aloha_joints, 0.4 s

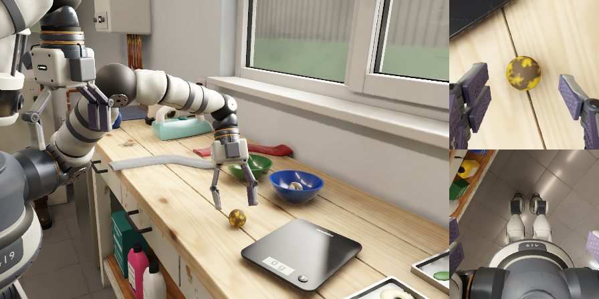R joints 170 1 86 62 -34 -112 72, 280 28 261, 0 0 -100, 0 -100 0, 120. L joints 160 -10 -55 95 68 -81 -120, 459 329 56, 32 -35 -88, -79 -61 -4, 72. Torso joints 390. Camera 750 -404 439, -38 87 -31, 91 41 3
[2.785, -0.181, -0.964, 1.666, 1.182, -1.415, -2.093, 0.60, 2.960, 0.009, 1.505, 1.086, -0.585, -1.957, 1.250, 1.00, 0.390]

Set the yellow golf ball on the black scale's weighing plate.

[2.745, -0.192, -0.915, 1.693, 1.229, -1.352, -2.113, 0.29, 2.960, 0.009, 1.504, 1.088, -0.585, -1.956, 1.250, 1.00, 0.390]
